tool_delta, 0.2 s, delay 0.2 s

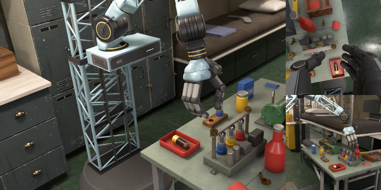R 172 588 1030, 15 96 -25, -88 2 -47, 52, tips 0 -38 176, 30 36 178, 0 37 178, -30 35 178. Camera 826, -4 45 89, 100 9 0

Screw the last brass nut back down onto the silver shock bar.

R479501463501534500504t500497500i500503500m500501500r500503500
